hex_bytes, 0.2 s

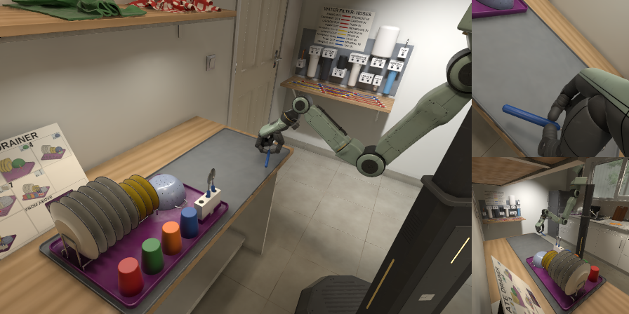R 200 638 1100, 10 99 -4, -95 11 28, 0, tips 23 42 128, 25 68 131, 8 53 78, -13 51 69. Base. Camera 726, 5 52 85, 100 -9 0

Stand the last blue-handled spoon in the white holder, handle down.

AA184B7677916456EDFEF7FD80E7F98027F27F98008008008008077F4800800800
